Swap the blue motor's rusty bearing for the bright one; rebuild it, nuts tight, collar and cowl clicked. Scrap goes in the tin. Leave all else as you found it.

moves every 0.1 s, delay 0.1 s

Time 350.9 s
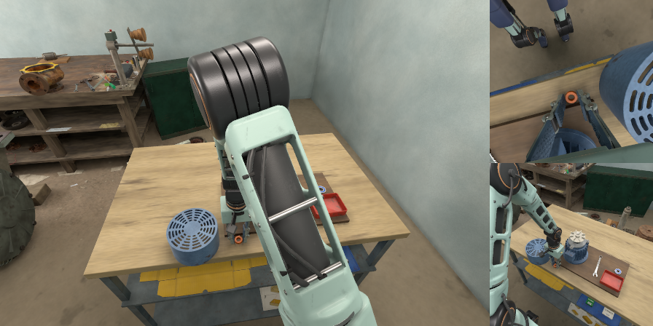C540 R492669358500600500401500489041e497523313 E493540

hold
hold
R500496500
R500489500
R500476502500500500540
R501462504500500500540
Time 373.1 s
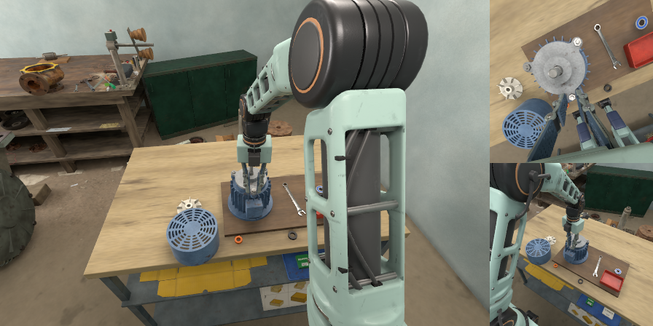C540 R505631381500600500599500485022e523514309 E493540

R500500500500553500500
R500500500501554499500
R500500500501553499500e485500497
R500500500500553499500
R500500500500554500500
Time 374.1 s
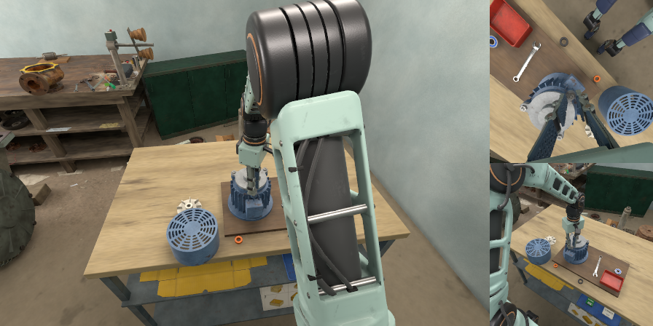C540 R505631381500600500445500417022e511514307 E493540

R500500500500554500500e485503498
R500500500500554500500
R500500500500553499500
R500500500501553499500
R500500500501554499500
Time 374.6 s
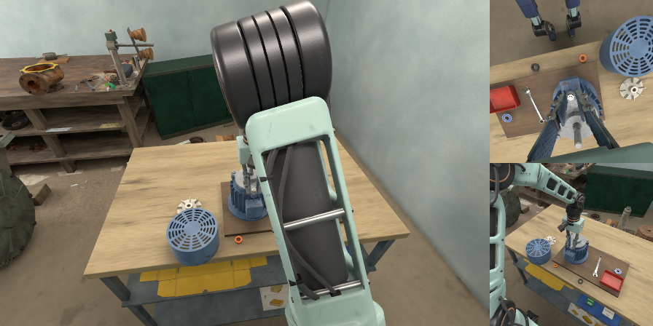C540 R505631381500600500400500502022e503516306 E493540

R500500500500554500500
R501500500500554500500
R501500500501554500500e482507497
R500500500501553499500
R499500500500553499500
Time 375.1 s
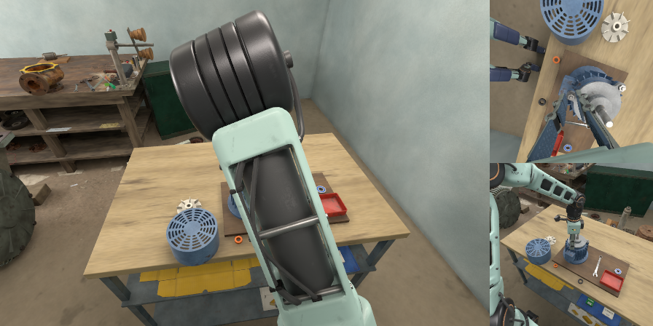C540 R505630381500600500448500586022e495519304 E493540

R500500501500554500500
R500500500501554500500
R500500500501554499500
R500500500500550499500
R500500500500531500500
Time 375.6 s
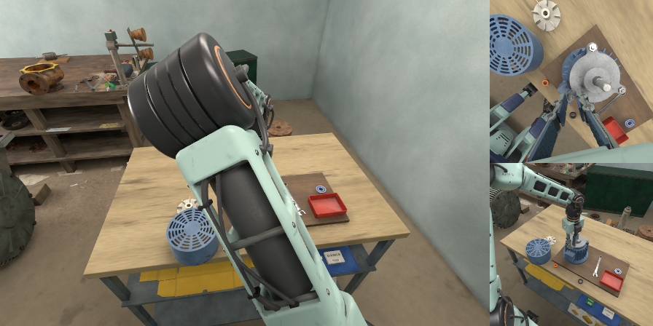C540 R505630381500600500535500594022e488522304 E493540

R500500500500511500500
hold
R500500500500499500478
hold
hold
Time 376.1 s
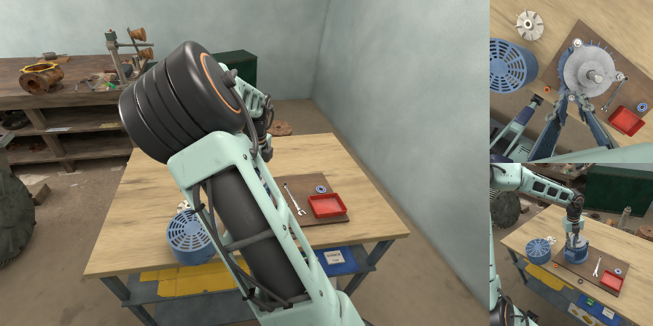C540 R505630381500600500552500586014e485524304 E493540

R500500500500500500500
hold
hold
hold
hold
R500500500500478500500e505497500
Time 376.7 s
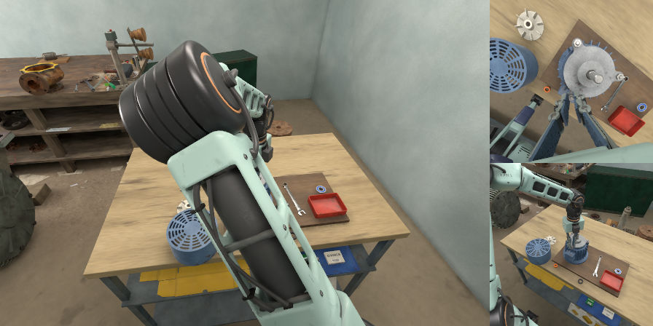C540 R505630381500600500552500586012e485524304 E493540

R500501500500455500500
R500501500499447500500
R500501500499447501500
R500501500499446501500
R500501501499447501500
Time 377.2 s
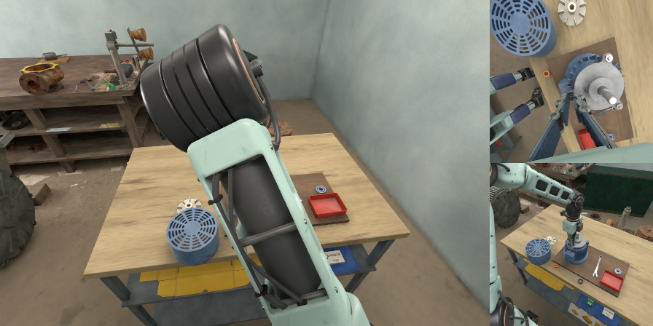C540 R505630381500600500472500596012e494519304 E493540

R500501501499446501500e514494503
R500501501499447501500
R500501501500446501500
R500501501500446501500
R499501501499446501500
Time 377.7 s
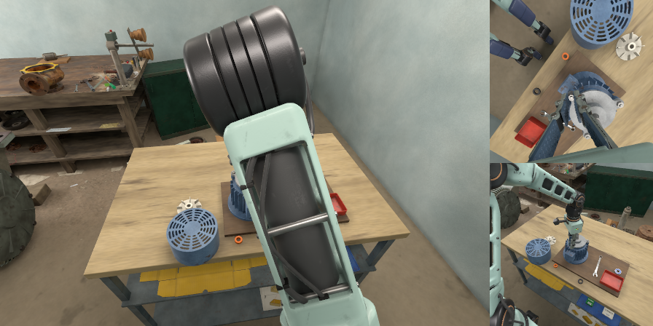C540 R505630381500600500404500528012e502516305 E493540

R499501502499446501500
R499501502500446501500
R498501501500447501500e510498501
R498501501500447501500
R498501501499447501500
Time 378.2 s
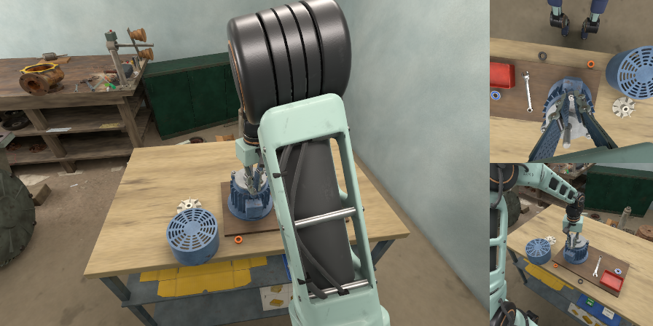C540 R505630381501600500425500434012e509514306 E493540

R498501501499446501500
R497501501499446501500
R497501501499446502500
R497502500499447502500
R497502500500446501500e509499502
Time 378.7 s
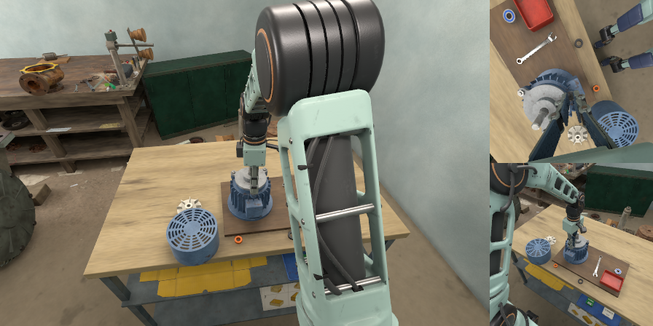C540 R506630381501600500506500400012e515514308 E493540

R497502500500446501500
R497502500499446501500
R497502499499446501500
R497502499499446501500
R498502499499449501515
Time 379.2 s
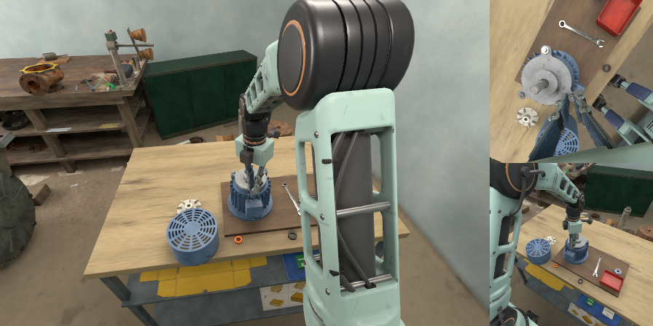C540 R505630381501600501592499460012e522513309 E493540

R498502499499468501510e504502502
R498501499499489501500
R499500500
R501500500499504501500
R501501500500523500500
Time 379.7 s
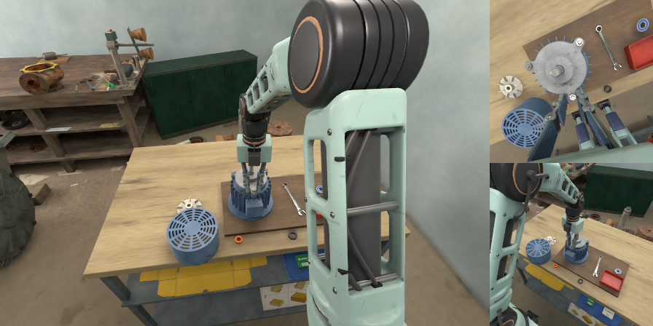C540 R505630381500600500600500498022e523513309 E493540

R500500500500543499500
R500500499500552499500
R500500500500554500500
R500500500501553500500
R500500500501554499500
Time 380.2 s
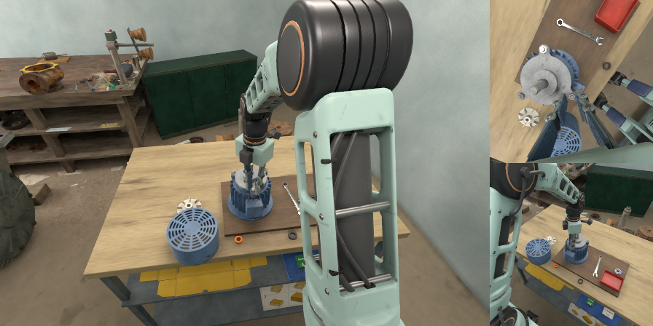C540 R505630381500600500567500425022e518513308 E493540

R500500500500555499500
R500500500500554500500e486501498
R500500500500553500500
R500500500500554499500
R501500500500554499500
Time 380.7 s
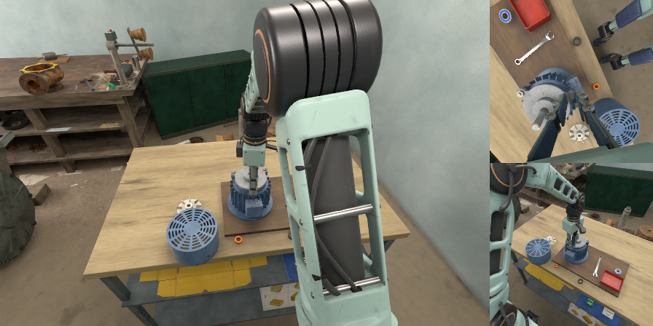C540 R505630381500600500472500404022e512514307 E493540

R500500500501554499500
R500500500501553499500
R500500500500553500500
R500500500500553500500e485504498
R500500500500554500500
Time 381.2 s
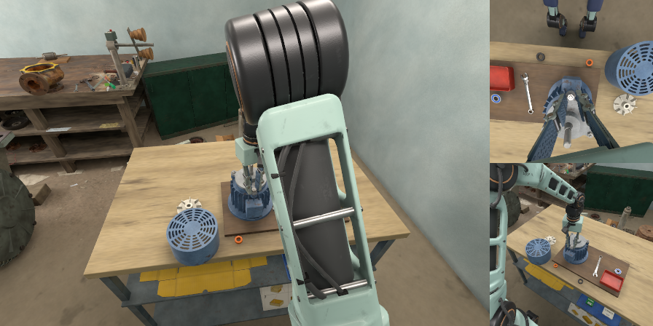C540 R505630381500600500404500472022e505515306 E493540

R499500500501554499500
R500500500501553499500
R500500500500553500500
R501500500500553500500
R501500501501554499500e481507498
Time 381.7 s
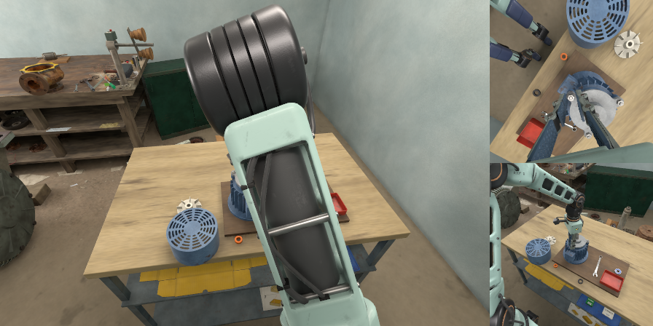C540 R505630381500600500425500566022e498517305 E493540

R500500500501554499500
R499500500500554500500
R500500500500554500500
R500500500501554499500
R500500500501550499500e480511498
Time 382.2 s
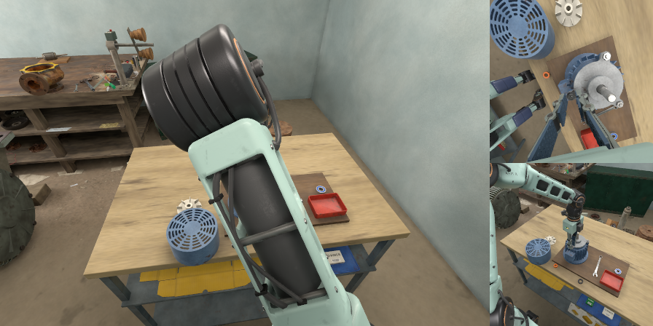C540 R505630381500600500517500599022e488522304 E493540

R500500500500530500500
R500500500500511500500
R500500500500502500500
R500500500500500500478
R500500500
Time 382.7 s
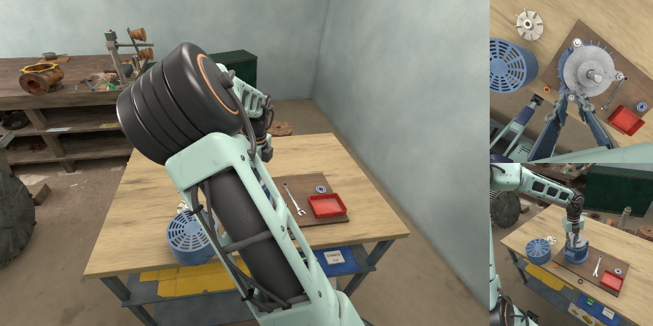C540 R505630381500600500552500585022e484524304 E493540

hold
hold
hold
hold
hold
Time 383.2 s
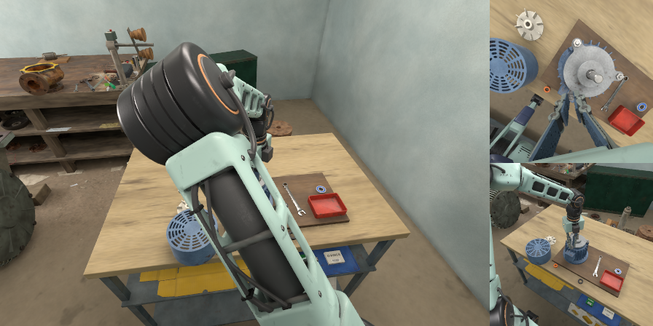C540 R505630381500600500552500586012e484524304 E493540

hold
R500500500500478500500
R500500500500455500500
R500500500499447501500
R500500500499446501500
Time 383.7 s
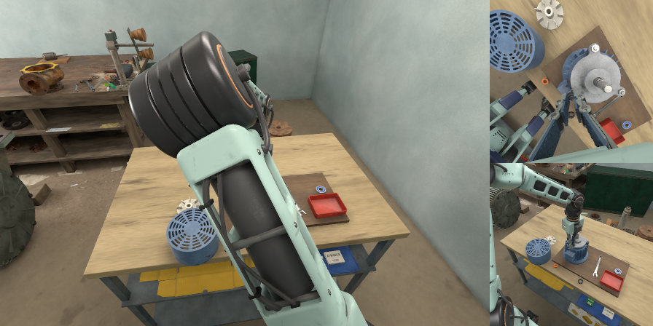C540 R505630381500600500502500600012e490521304 E493540

R500500500499446501500e516493502
R500500501499446501500
R500500501499447501500
R500500501500447501500
R500500501500446501500
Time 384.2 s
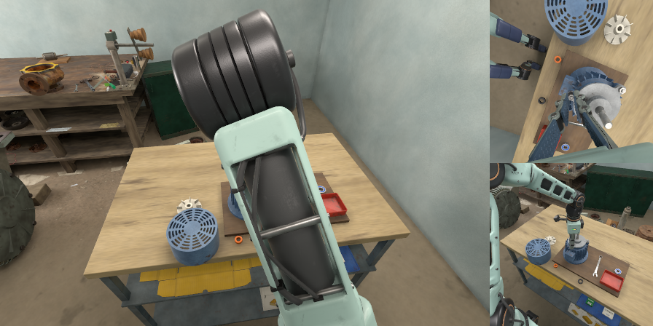C540 R505630381500600500416500555012e499517305 E493540

R499500501500447501500
R499500501500446501500
R499501501499446501500e511498503
R499501501499447501500
R498501501500447501500
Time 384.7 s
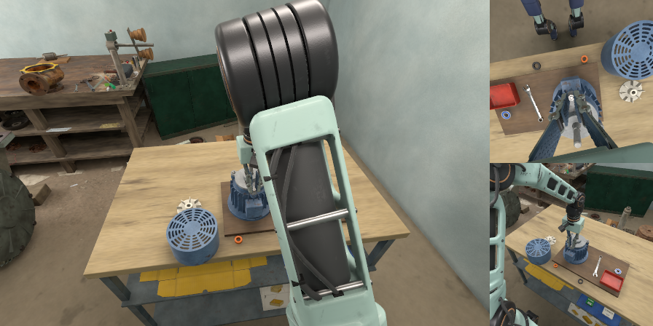C540 R505630381500600500409500458012e507515306 E493540

R498501501500447501500
R498501501500446501500
R498501501499446501500
R498501501499446501500
R498501500499446501500e509499502
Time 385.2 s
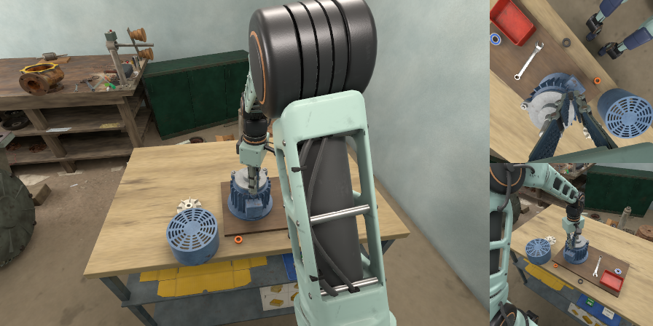C540 R505630381501600500487500401012e514514307 E493540

R497501500500447501500
R497501500499446501500
R497501500499446501500
R498501500499447502500
R498501500499446502500
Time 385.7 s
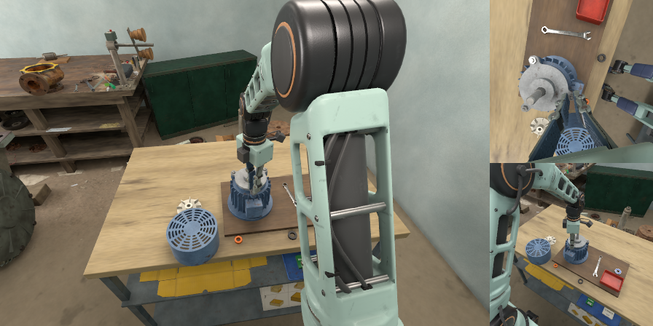C540 R505630381501600500576500435012e520513308 E493540

R498501499499446501500
R498501499499449501514e507500501
R498501499499468501510
hold
hold
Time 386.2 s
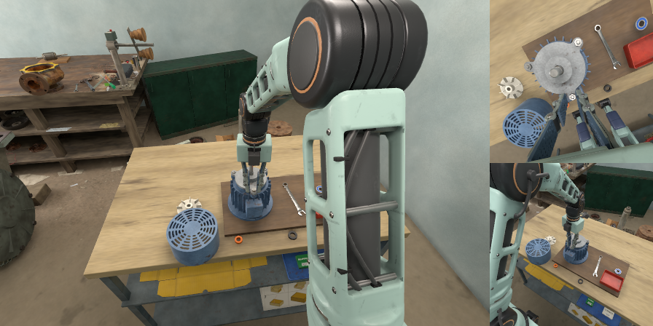C540 R505630381500600500600500498022e523513309 E493540

R500500500500504500500
R500500500500523500500
R500500500500543500500
R500500500501552500500
R500500500501553499500
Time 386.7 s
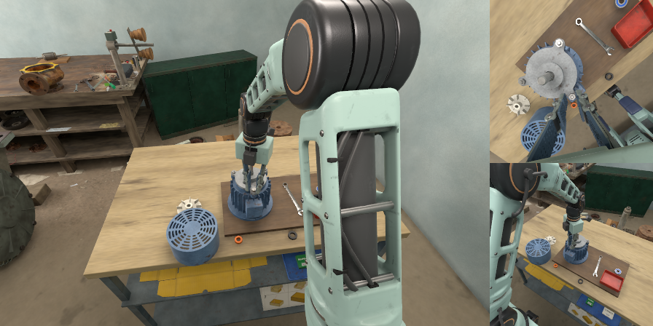C540 R505630381500600500585500448022e520513308 E493540

R500500500500554499500
R500500500500554499500
R501500500500554500500
R501500500500554500500
R500500500500553499500e486502498
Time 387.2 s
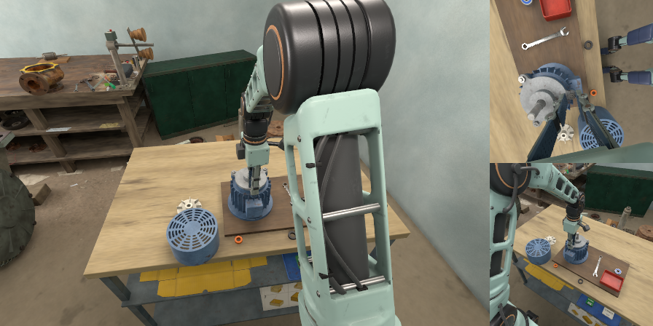C540 R505630381500600500502500400022e515514307 E493540

R499500500500553499500
R499500500501554499500
R501500500501553499500
R501500500500553500500
R500500500500554500500
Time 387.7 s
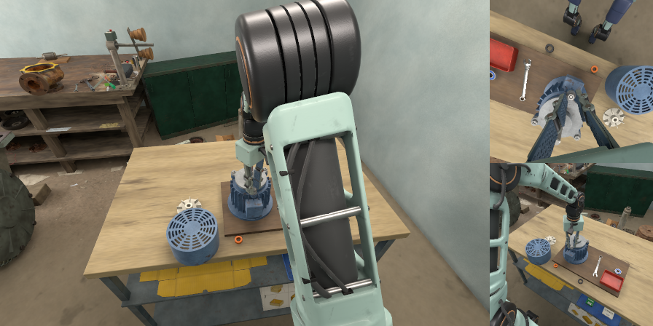C540 R505630381500600500416500445022e509514306 E493540

R500500500501553499500e484503497
R500500500501554499500
R499500500500553500500
R500500500500553500500
R500500500501554499500
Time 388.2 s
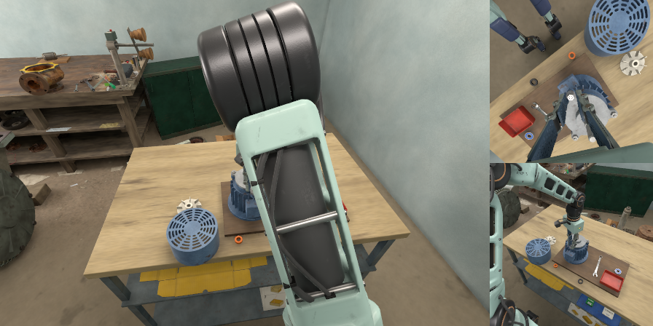C540 R505630381500600500409500541022e501516305 E493540

R500500500501554499500e482506497
R500500500500553500500
R500500500500553500500
R501500500501554499500
R500500500501554499500
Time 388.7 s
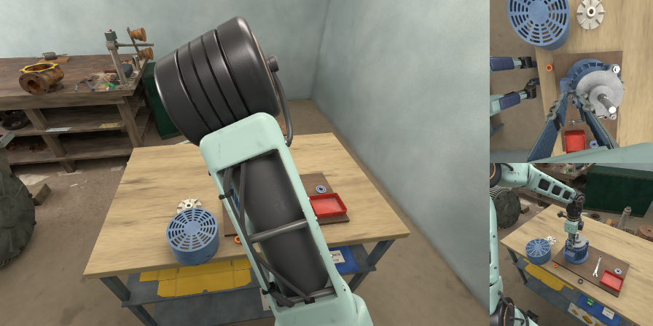C540 R505630381500600500486500599022e492520304 E493540

R500500500501554500500e480510499
R500500500500550500500
R500500500500531500500
R500500500500511500500
R500500500500502500500
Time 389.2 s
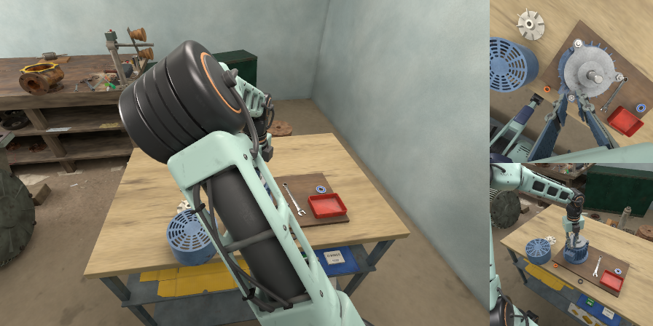C540 R505630381500600500552500586022e485524304 E493540

R500500500500500500478
hold
hold
hold
hold
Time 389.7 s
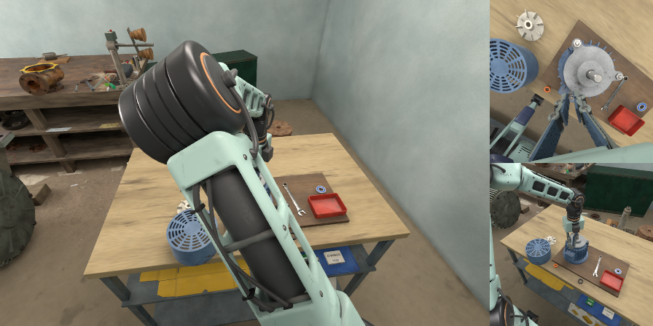C540 R505630381500600500552500586013e485524304 E493540

hold
hold
hold
R500500500500478500500
R500500500500455500500
R500500500500446500500
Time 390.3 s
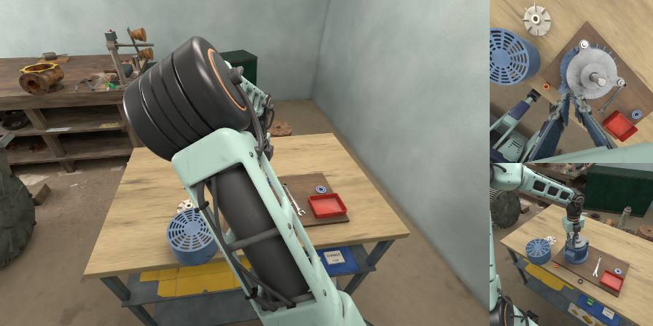C540 R505630381500600500522500598012e488522304 E493540

R500500500499446500500
R500501500499447501500e516494502
R500501501499447501500
R500501501499446501500
R500501501499447501500
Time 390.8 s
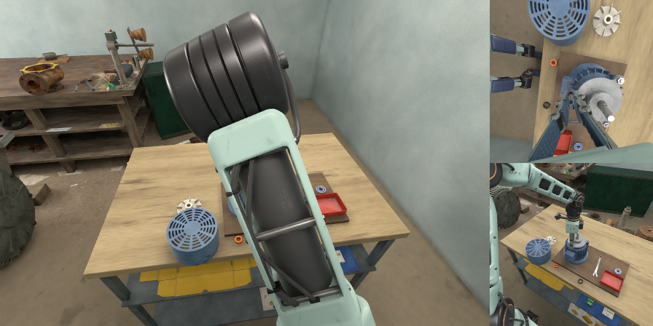C540 R505630381500600500436500577012e496518304 E493540

R500501501500447501500
R499501501500447501500
R499501501500446501500e511497502
R499501501499446501500
R499501501499446501500
